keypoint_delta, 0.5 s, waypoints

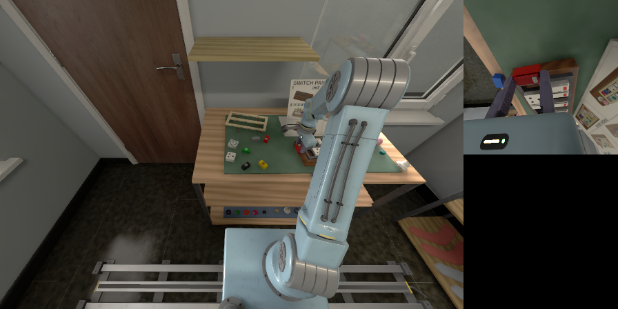R 324 541 519, -1 100 0, -13 0 99, 41. Base. Camera 637, 0 77 64, 100 0 0

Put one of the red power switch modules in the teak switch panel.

R560490492500501509502501490 B500500500
